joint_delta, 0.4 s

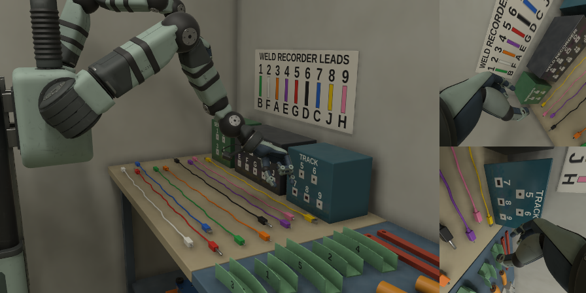R joints 128 1 16 101 48 14 -16, 570 -285 119, 0 -63 -77, 100 1 0, 29, tips 13 11 105, 13 68 105, 5 37 63, -8 33 56. L joints 161 9 35 89 55 -30 -27, 540 178 400, 0 25 -97, -100 0 0, 29, tips 13 -11 104, 13 -68 105, 5 -36 63, -9 -34 56. Torso joints 764. Base. Camera -28 -1122 466, 43 87 -24, 90 -44 0

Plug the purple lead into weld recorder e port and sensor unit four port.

R462494493478495516508480t500509499i501489499m500500499r500500499 L446532448623466665523480t500491499i501511499m500500499r500500499 B500500500
